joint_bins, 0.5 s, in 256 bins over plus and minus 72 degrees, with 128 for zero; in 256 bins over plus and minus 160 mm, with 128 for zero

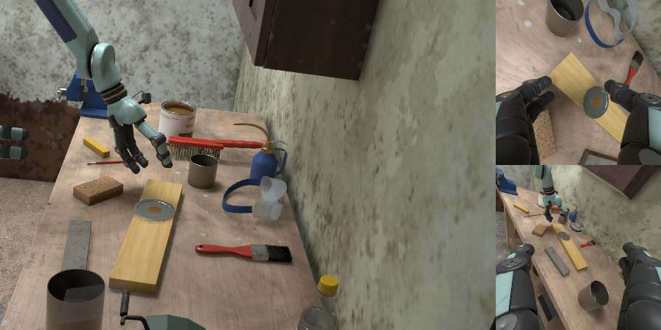R joints 8 1 1 138 74 51 -90, 511 -94 1184, 53 79 -31, 83 -39 41, 152, tips 0 -92 177, 15 90 178, -15 90 178. L joints -25 30 -50 116 69 13 62, 654 385 982, 56 5 -83, 74 -49 47, 93, tips 0 59 177, 15 -57 178, -15 -57 178. Torso joints 526. Camera 1065 -956 1672, -11 90 -43, 97 20 17

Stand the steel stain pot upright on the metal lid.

128 128 128 128 128 128 127 255 128 128 128 128 128 128 128 128 128 160 119 163 126 129 105 100 158 128 128 128 128 128 128 128 128 128 129
